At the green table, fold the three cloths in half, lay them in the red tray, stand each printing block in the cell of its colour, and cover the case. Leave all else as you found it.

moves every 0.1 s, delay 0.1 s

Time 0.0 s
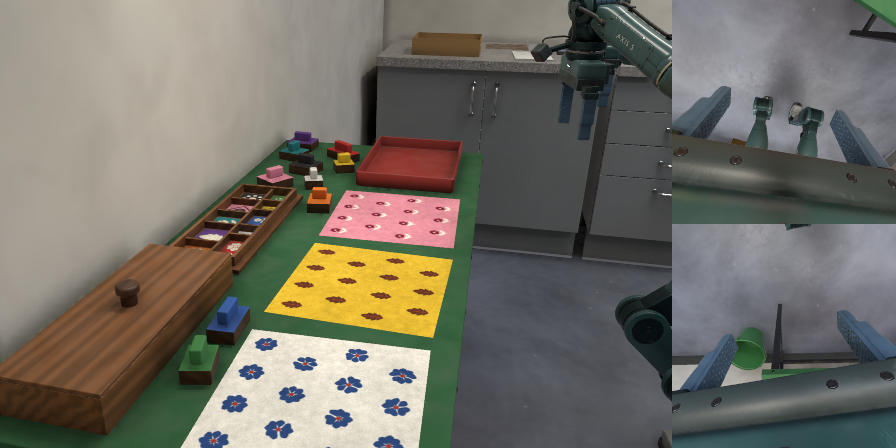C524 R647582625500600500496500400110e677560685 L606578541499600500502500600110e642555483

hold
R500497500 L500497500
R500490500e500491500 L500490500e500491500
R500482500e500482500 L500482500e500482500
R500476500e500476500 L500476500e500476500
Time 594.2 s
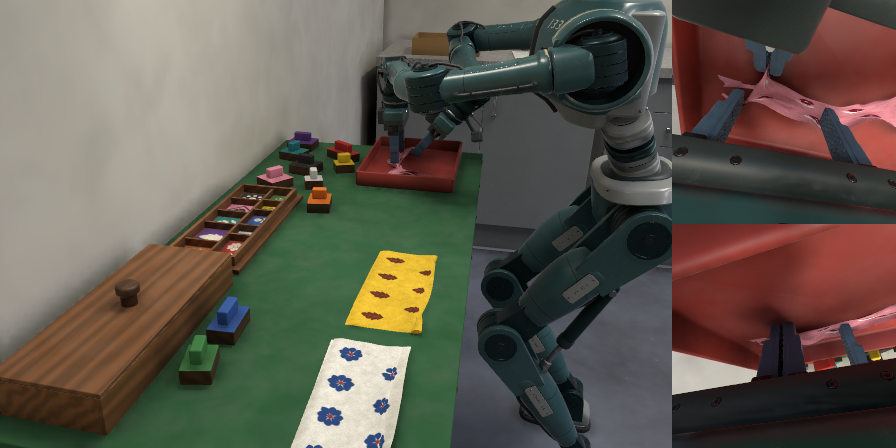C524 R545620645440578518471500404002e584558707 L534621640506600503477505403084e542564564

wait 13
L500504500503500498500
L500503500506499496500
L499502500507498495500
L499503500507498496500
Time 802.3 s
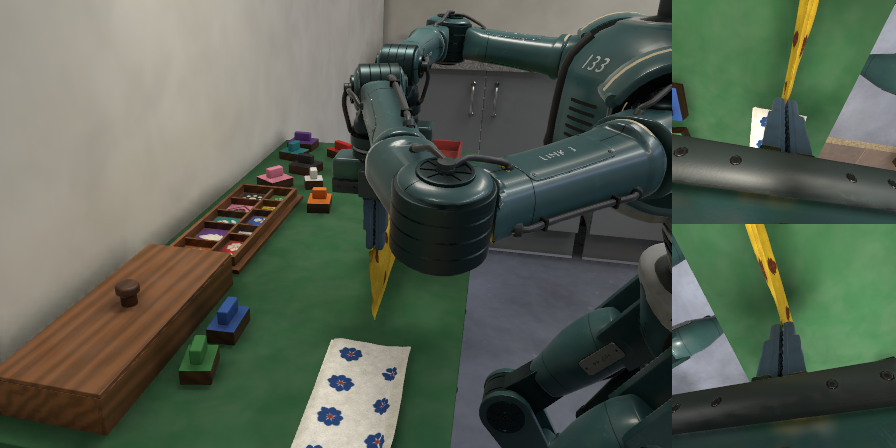C524 R520595498500600500403500525002e549540567 L510595453500600500597500477002e520554379

R492483502 L492483501
R494486502 L493486502
R495489501 L495489502
R497494501 L497494501
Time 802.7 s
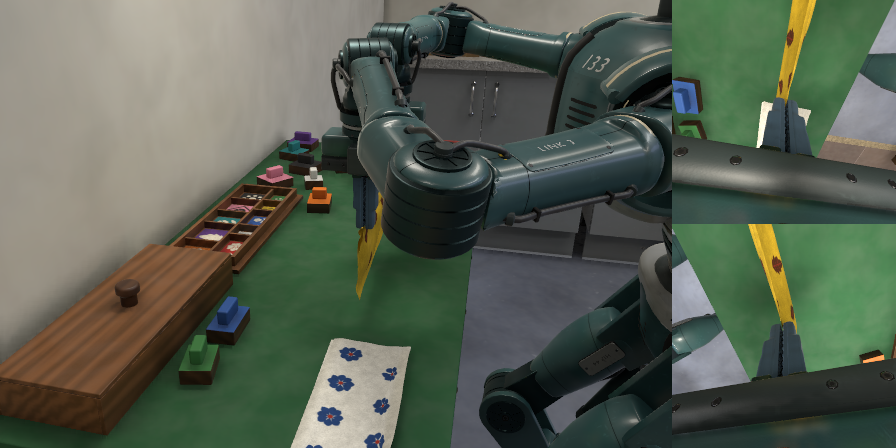C524 R517588499500600500403500524002e549537566 L506588453500600500597500477002e519550381

hold
hold
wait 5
B500498500
B500495500
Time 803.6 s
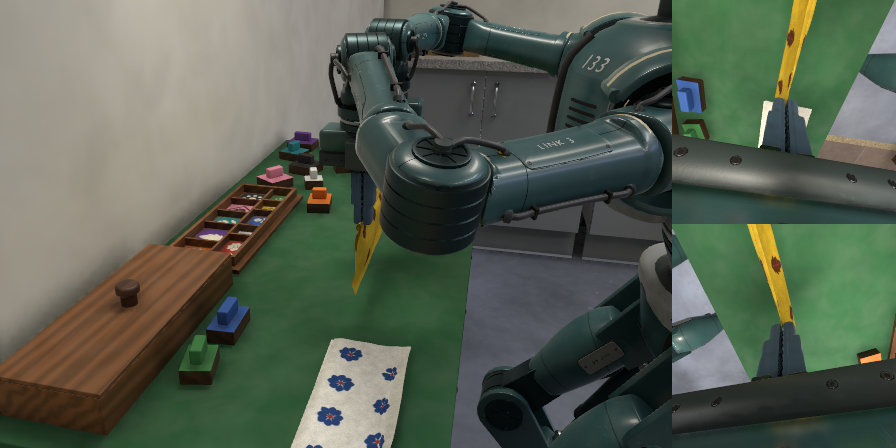C524 R516587499500600500403500525002e549536566 L506587454500600500597500477002e519550382

R500500500 B500492500
B500489500
B500487500
B500484500
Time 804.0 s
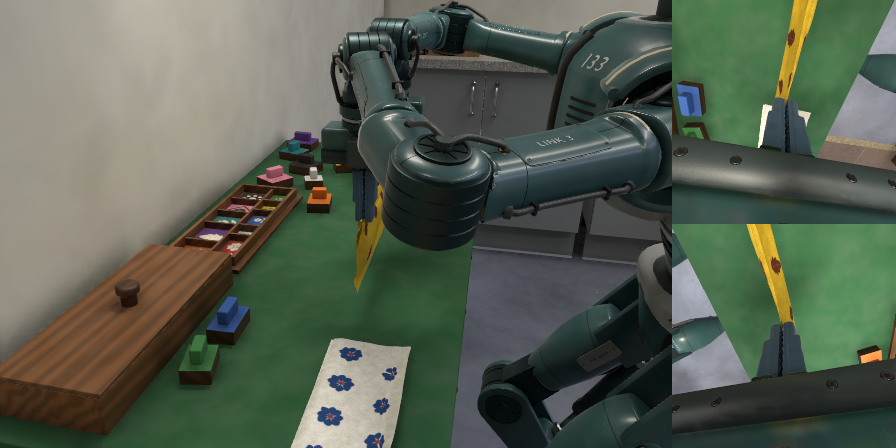C524 R517587502500600500403500525002e550536569 L507587456500600500597500477002e520550384

B500481500
B500478500
B500476500
B500474500
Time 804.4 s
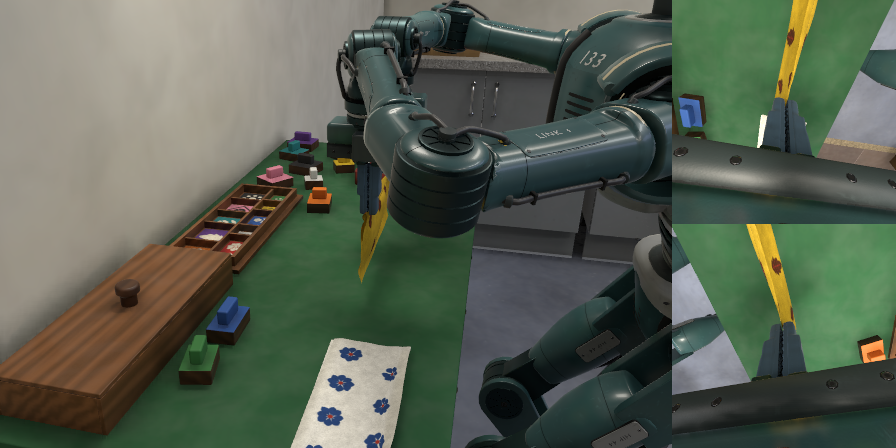C524 R519587508500600500403500525002e552536576 L508587463500600500597500477002e521550392

B500472500
B500469500
B499467500
B499466500
